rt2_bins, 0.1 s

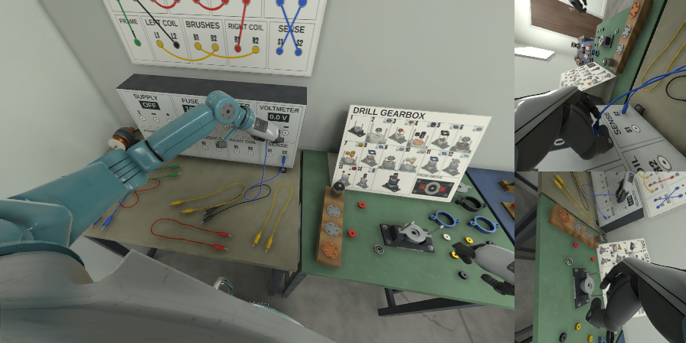R 376 -371 163, 30 -26 -92, 66 75 0, 11, tips 18 28 106, 17 66 108, 6 43 74. L 588 173 178, 55 7 -83, -14 99 0, 7, tips 18 -31 106, 18 -63 107, 7 -43 70. Base. Head 21 51. Camera 109 27 618, 59 23 -77, 36 -93 0

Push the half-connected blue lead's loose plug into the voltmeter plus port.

0 128 128 128 128 128 128 225 128 128 128 128 128 128 128 128 128 128 128 129 127 129 132 231 128 128 128 128 128 128 128 128 130 128 128 128 128 128
